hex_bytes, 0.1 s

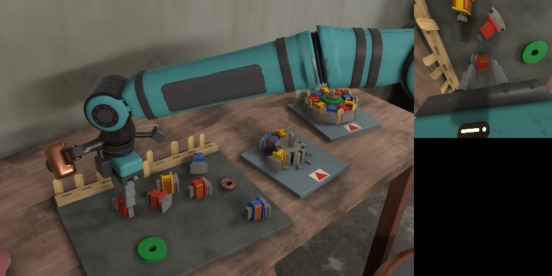R -172 646 716, 0 100 0, 60 0 -80, 37. Camera 710, 0 57 82, 100 0 0

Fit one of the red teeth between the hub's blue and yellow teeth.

8027FA80C800800800A9F
